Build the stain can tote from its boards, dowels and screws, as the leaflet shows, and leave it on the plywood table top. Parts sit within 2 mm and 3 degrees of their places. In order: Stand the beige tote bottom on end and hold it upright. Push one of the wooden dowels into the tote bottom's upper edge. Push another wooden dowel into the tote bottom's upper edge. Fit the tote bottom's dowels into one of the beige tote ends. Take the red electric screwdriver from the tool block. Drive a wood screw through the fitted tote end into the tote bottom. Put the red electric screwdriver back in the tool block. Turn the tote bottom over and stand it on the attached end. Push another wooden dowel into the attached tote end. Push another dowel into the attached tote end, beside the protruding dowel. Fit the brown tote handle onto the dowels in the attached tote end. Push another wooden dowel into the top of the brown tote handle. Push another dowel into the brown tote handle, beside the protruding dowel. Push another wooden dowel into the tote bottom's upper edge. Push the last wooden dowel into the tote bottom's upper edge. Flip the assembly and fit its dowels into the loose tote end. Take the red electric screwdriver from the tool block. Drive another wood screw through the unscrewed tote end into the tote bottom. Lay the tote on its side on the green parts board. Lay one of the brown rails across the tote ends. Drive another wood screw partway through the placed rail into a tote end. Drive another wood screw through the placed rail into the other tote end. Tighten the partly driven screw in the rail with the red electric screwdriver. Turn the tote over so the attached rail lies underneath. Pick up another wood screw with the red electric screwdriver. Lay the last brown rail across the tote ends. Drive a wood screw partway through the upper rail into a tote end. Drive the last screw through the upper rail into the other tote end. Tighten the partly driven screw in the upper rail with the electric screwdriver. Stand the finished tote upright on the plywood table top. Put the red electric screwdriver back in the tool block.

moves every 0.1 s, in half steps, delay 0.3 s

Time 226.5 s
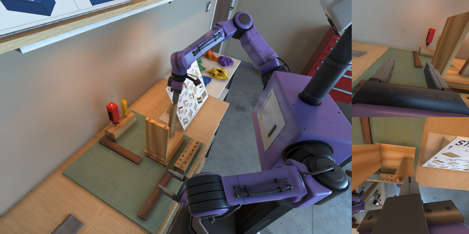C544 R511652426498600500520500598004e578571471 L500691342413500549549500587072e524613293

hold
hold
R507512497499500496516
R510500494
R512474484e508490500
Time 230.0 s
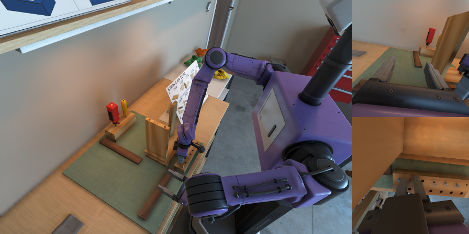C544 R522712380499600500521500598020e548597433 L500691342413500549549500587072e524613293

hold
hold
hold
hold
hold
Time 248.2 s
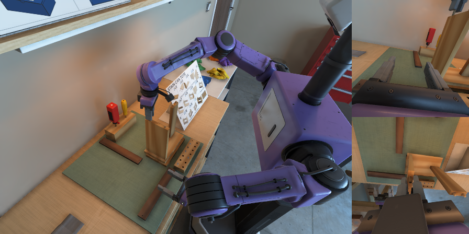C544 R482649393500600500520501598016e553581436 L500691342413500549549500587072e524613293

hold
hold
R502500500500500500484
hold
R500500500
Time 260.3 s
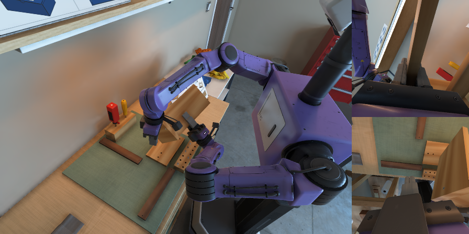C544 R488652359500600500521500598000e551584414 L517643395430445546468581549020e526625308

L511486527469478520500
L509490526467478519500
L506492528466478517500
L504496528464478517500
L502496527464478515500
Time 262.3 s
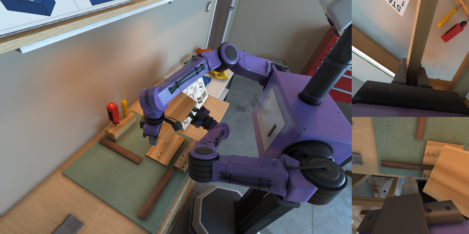C544 R488652359500600500521500598000e551584414 L517650418417475550445545430020e529627323

L493560513453494502500e510512519
L495566511454494504500e512516519
L497570505464496505500e515522518
L499566504474498505500e515524516
L502546500
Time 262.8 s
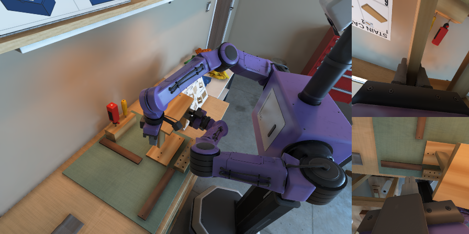C544 R488652359500600500521500598000e551584414 L515662422414493550450518415020e531627327

hold
L502502498
L500496498497500503500
L500496498495500503500
hold
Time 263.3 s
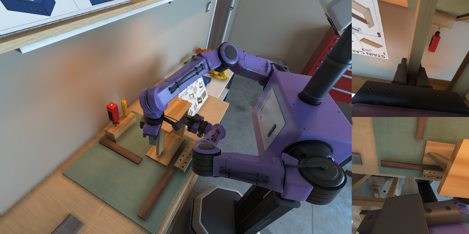C544 R488652359500600500521500598000e551584414 L515674423413500549451502413020e533632329

hold
L502496500497498503500
L502498502
L501510504495500505500
L501522506493502505500
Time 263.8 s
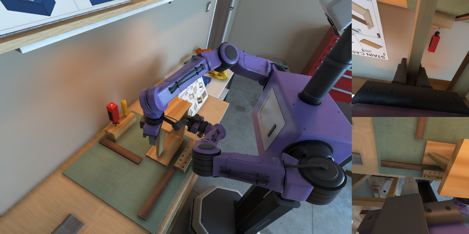C544 R488652359500600500521500598000e551584414 L515674423413501549451501413020e533632329

L499526506
L499520504495500503500
L500514500
L500514498496500501500
L500518498496500499500
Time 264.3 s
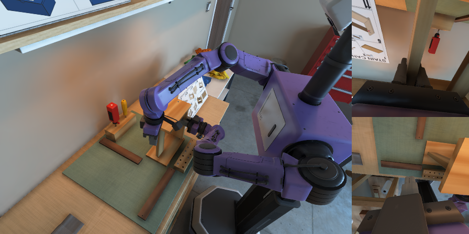C544 R488652359500600500521500598000e551584414 L514678424413501549451498413020e534633331

L498522500
L498524500
hold
hold
hold
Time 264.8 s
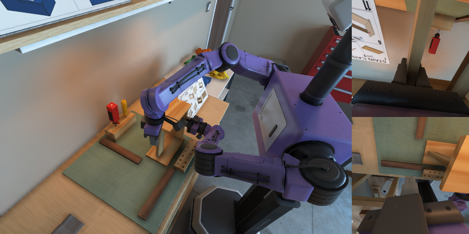C544 R489651358499600500521500598000e551584414 L514678424413501549451498413020e535634331

hold
L499508496498498500500
L501496496498498502500
L500492498
L502492502
hold
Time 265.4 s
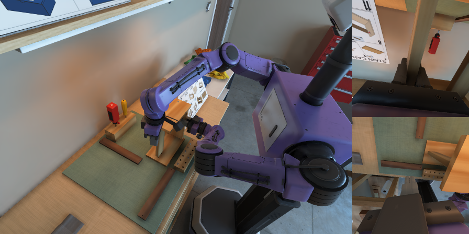C544 R489652358499600500521500598000e551584414 L514678424413501549451498413020e535634331

L504496501
L502502500
L500508500e503512497
L500510500e503512497
L500512500498500502500e503512497
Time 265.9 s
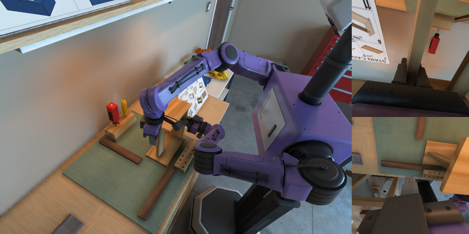C544 R488651358499600500521500598000e551584414 L515677424412502548452498412020e535633332

L498516500498500500500e504508501
L498520500
hold
hold
hold
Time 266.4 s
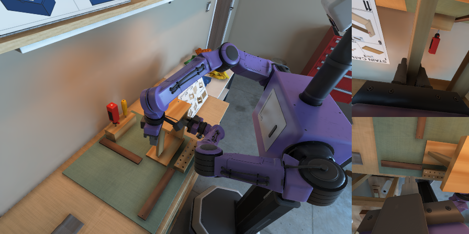C544 R489651358499600500521500598000e551584414 L515678424413501549451498413020e535634331

hold
L498506498
L498494498498500502500
L499492494
L500492492
L502494492
L503498495
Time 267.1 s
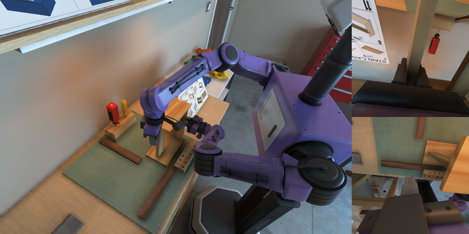C544 R488652359500600500521500598000e551584414 L514678424413501549451498413020e535634331

L502502498
L500506502
L498510502
L500510500498500502500
L500512498
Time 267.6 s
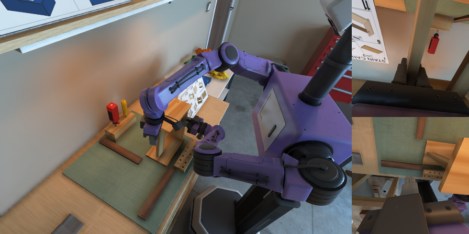C544 R488651358499600500521500598000e551584414 L515678423413502549451498413020e534633331

L498514500
hold
L498512502
hold
hold
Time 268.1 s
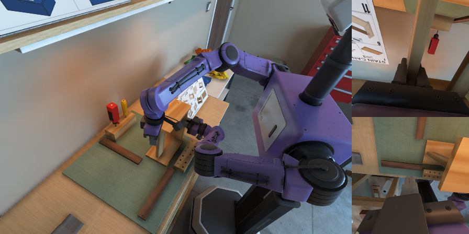C544 R489651358499600500521500598000e551584414 L515679423413501549451498413020e535634331

R504492529
R512482560
R519470592
R524466606e521452601
R524466614e528458604
R526472614e531468601
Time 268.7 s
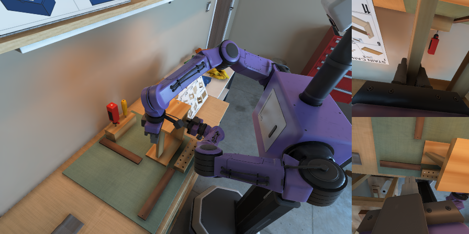C544 R489650362499600500521500598000e551582418 L515679423413501549451498413020e535634331

R525492610e531478593
R522514597e528492580
R514538567
R506550536
R500540510
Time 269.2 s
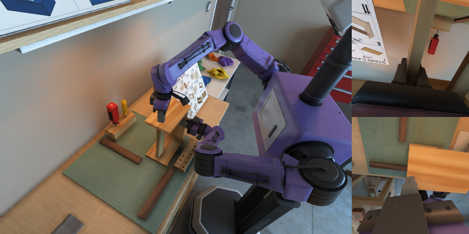C544 R495644385499600499520501598000e557573440 L515679423413501549451498413020e535634331

R497522503
hold
hold
hold
hold
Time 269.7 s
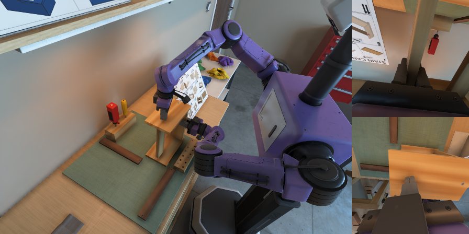C544 R497651393499600500520500598000e559574446 L515679423413501549451498413020e535634331

R495502503
R495502505
hold
hold
R497502503
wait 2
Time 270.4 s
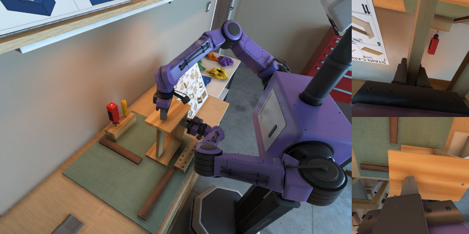C544 R497651393499600500521500598000e559574446 L515679423413501549451498413020e535634331

R495510503
R495520503 L498512502
R493526505 L496514501496500499500
R493530505 L493518503
R490538508 L491524504494500499500
R488548510 L489530506
R487554512e485528501 L488532508493500496500
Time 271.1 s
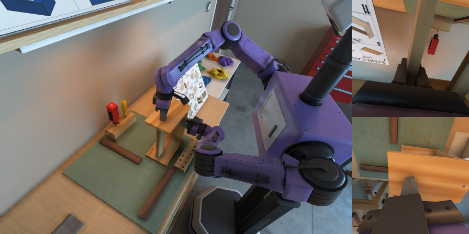C544 R496653393499600499521501598000e558575446 L514679423413501549451498413020e535634331

R485558513 L486536509
R488508508498500498500 L488506508498500502500
R483510511 L488498508
hold
hold
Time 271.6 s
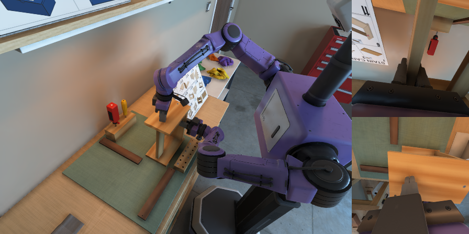C544 R496654393499600499521501598000e557577446 L514680423413501549451499413020e535635331

hold
R493518503503500503500 L495502503499500506500
R490524506505498503500 L493506505497500505500
R486534507 L489512506495500505500
R482546508 L487518505
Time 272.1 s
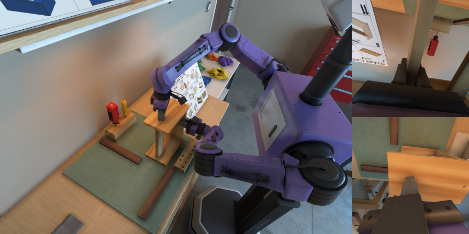C544 R495654394500600498521501598000e557577445 L513680424413502548451499413020e535634331

R477558511 L482520506493500503500
R473568512 L480522508
R480512506498500498500 L482508506498500502500
L482500506
R480512508500500500500
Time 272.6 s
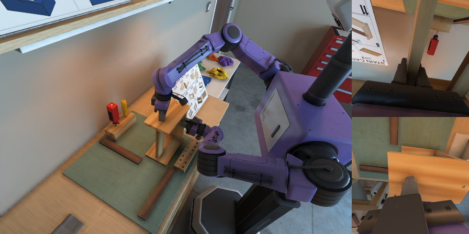C544 R495654393499600500520500598000e556577444 L513680423412501548452499412020e535635332

R482512506500500500500 L485502505498500502500
hold
hold
hold
R498490502 L500500502495500503500
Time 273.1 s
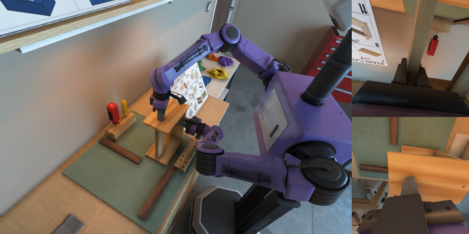C544 R493654394501600499519501598000e556577444 L512680424412502548452499412020e535634331

R495472503 L498498502
R496470501
L498498500495502503500
R502494500
hold
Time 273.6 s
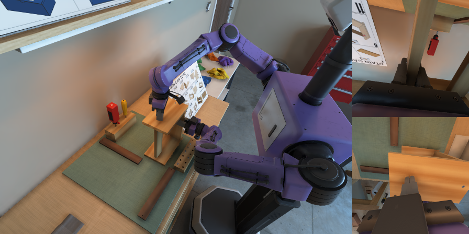C544 R492652394501600499519501598000e557576444 L511680424412501548452498412020e535634332

R500500500
hold
hold
R504502499
R505502497
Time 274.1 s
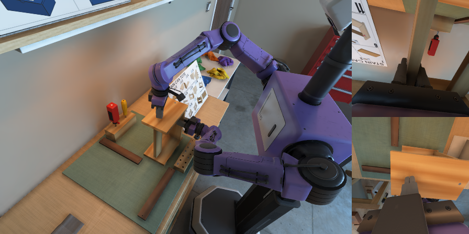C544 R492650394500600499520501598000e557575444 L511680424413501549451498413020e535633331

R505502497 L502498500493498503500
hold
hold
L500500498495500503500
R502500498
hold
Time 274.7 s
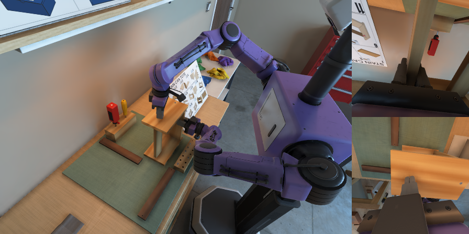C544 R493650394500600499519501598000e557574444 L511680424412502548452498412020e535633332

hold
R536498494e512488519
R570494489e526474530
R596496482e536464534
R594500482e533466528 L498498502
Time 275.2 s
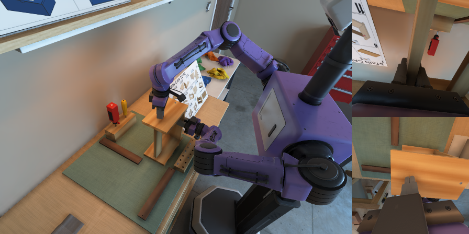C544 R493650394500600499519501598000e557574444 L511680424413501549451498413020e535633332

R567504486 L476490507494502501500
L452478514
R509502498 L429460517494502501500
L420444518e483474484
L430434511497498505500e483474482
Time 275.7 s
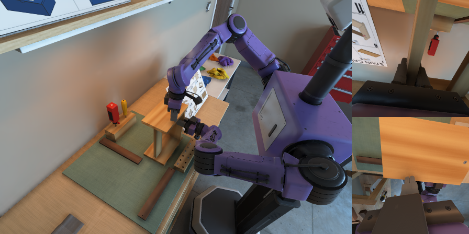C544 R509650391499600500519501598000e563568449 L511680425413502549451497413020e535633331

L448438505500496508500e488478489
L471454500e493482496
L488474499e498490502
Le500496502
hold
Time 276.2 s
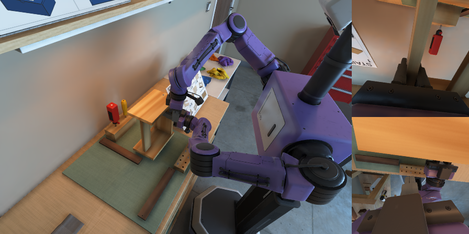C544 R510650391500600499519501598000e564568450 L496670427413504549451497413020e531628328

hold
hold
hold
L504496499499500506500
hold
R502498498
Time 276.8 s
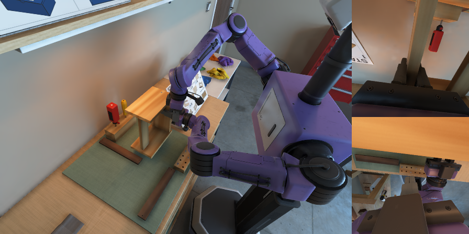C544 R510650391500600499519501598000e564568450 L494668428412503548452497412020e531627327

hold
L502496498
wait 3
B500500503
B500500512
B500500526
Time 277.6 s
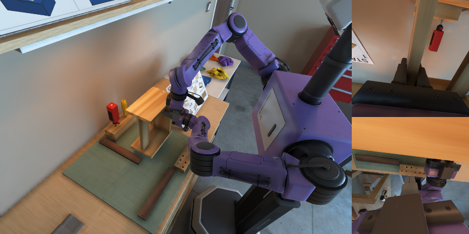C544 R510650390500600499519501598000e564568450 L494668427412502548452498412020e531627328

R501494496 L501492496 B500500541
L499492494 B500500554
L500492492 B500500564
B500500572
R503500497 L501494496 B500500577
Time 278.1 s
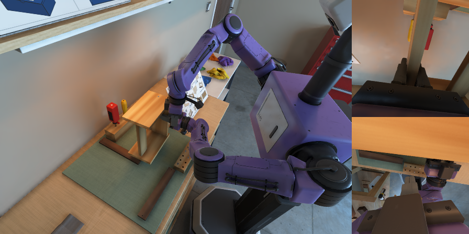C544 R508650381500600499511501599000e558568446 L489668417409502541459498409020e533627322

B500500579
B500500578
B500500576
B500500570
B500500562
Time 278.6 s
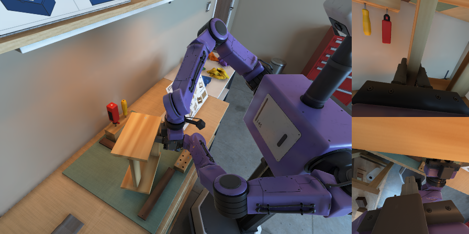C544 R506650349501600500485501599000e539568426 L479667379401502516484498401020e546627299

L503496503 B500500551
L503496505 B500500539
R501498504 B500500525
L501496506
R501502506 L501500506
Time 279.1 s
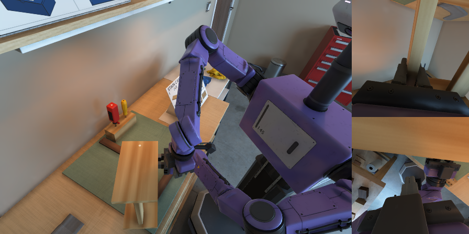C544 R512650323501600500463500593000e526568403 L478667345400502493507498400020e562627282

hold
hold
hold
L502494498
hold
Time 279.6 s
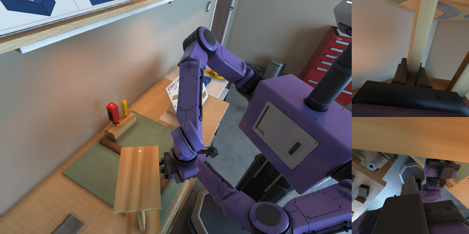C544 R513650321501600500461501592000e524568399 L479668342400502490510498400020e566627280

hold
hold
L502496500
hold
R503498505500500500540
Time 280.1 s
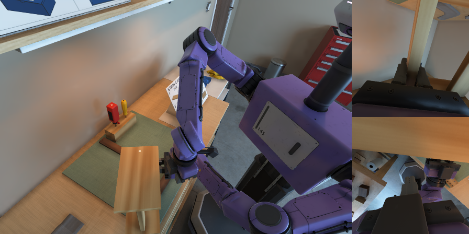C544 R513650320501600500461501592000e524568399 L479668342400502490510498400020e565627280

R501490535500504502540
R494486572500508502540
R487486608499512504525e509484600
R479490626501514504500e510492615
R467494632501516504500e515502620
R457498630501518504500e520508617
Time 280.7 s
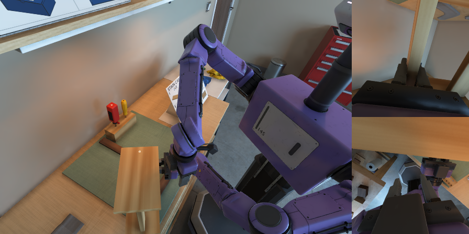C544 R512649325500600500463500593049e524566404 L479668341400502490509498400020e565627280

R448504626501518504500e521518609
R441506622503520507500e523524601
R431510620503522507500e521530591
R425512617503524507500e521536580
R418516613503524507500e518538569
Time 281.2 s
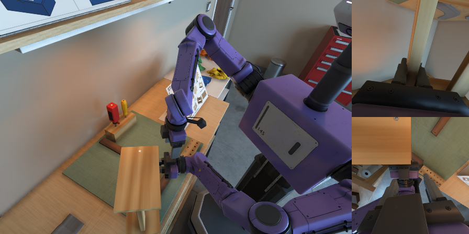C544 R504648352497600499474500596064e527567430 L479668342400502490509498400020e565627280

R413518608502524509500e516538559
R410520603504526509500e513536546
R407520600504526509500e507534534
R401520597502528509500
R397520596502528509500
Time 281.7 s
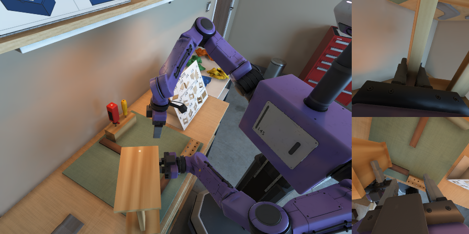C544 R488651377492600500490499600064e532574448 L479668342400502490510498400020e565627280

R396522594502528511500
R395520590502528511500e485520495
R393520589502530511500e480520488
R391518587502532511500e474520478
R391518587503534513500e470518469
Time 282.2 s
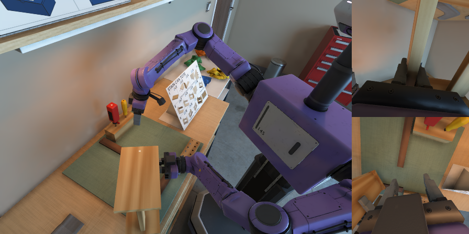C544 R466656398487599504511498599064e532581452 L479668342400502490510498400020e566627280

R394514583503536513500
R409510572503536513500
R430506557501532513500
R458502534502522511500
R482498517
